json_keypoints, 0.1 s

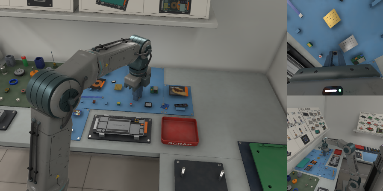R 453 -287 14, 0 0 -100, 77 -64 0, 15. Base. Camera -253 -221 666, 73 -9 -67, -10 -99 3
{"arm": {"points": [453.1, -287.5, 133.8, 439.3, -276.0, 13.9, 466.3, -298.7, 13.8]}, "base": [0.0, 0.0, 0.000]}

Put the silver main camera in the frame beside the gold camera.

{"arm": {"points": [453.0, -287.5, 142.8, 440.9, -277.3, 22.8, 464.8, -297.4, 22.7]}, "base": [-0.1, 0.0, 0.000]}
